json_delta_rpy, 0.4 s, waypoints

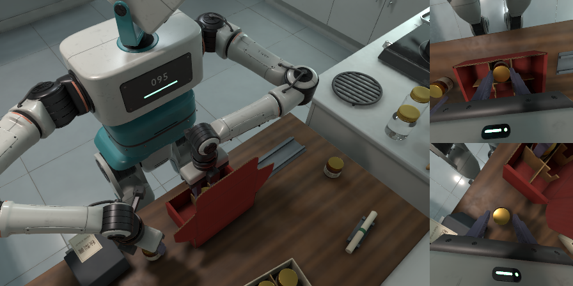R 353 -215 61, -10 18 -98, 87 49 0, 65. L 325 1 63, 0 0 -100, 0 100 0, 47. Base. Camera 731 -290 928, -49 39 -78, 63 78 0

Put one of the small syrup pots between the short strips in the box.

{"right": {"position": {"x": 0.0, "y": 0.0, "z": 0.1}, "grip": 0.30}, "left": {"position": {"x": -0.1, "y": -0.1, "z": -0.3}, "grip": 0.48}, "base": {"forward": -0.2, "left": 0.0, "turn_left": 0.0}}
